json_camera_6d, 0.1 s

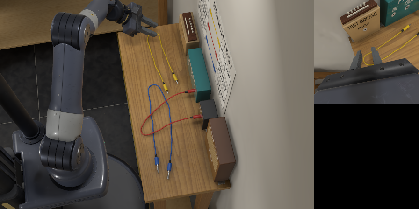R -13 -278 1737, 78 29 56, -5 91 -40, 30. Camera 1538, -2 -41 -91
{"arm": {"position": [-0.013, -0.278, 1.737], "rotation": [0.625, -0.287, -0.726, -0.049, 0.914, -0.404], "gripper": 0.030}}

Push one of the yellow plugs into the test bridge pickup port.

{"arm": {"position": [-0.004, -0.261, 1.725], "rotation": [0.607, -0.204, -0.768, -0.200, 0.896, -0.397], "gripper": 0.030}}
